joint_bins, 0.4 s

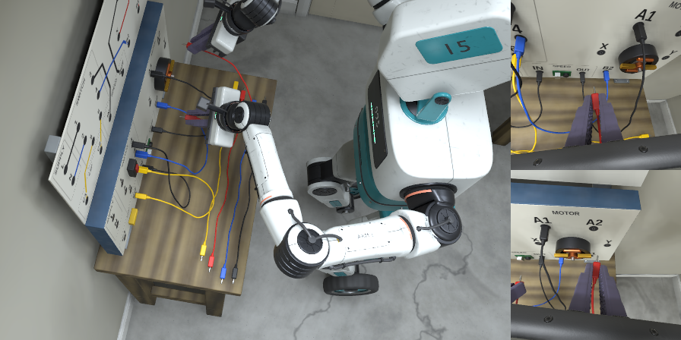R joints 122 44 -104 108 -99 85 -100, 549 -228 270, 53 -16 -83, -30 -95 0, 12. L joints 108 17 -101 97 -104 56 -94, 554 -67 200, 51 -36 -79, -14 -93 33, 12. Torso joints 325. Camera 503 537 1464, -7 -35 -93, -100 1 7

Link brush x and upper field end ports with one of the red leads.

121 129 130 109 127 112 90 0 115 104 131 75 140 118 91 0 128
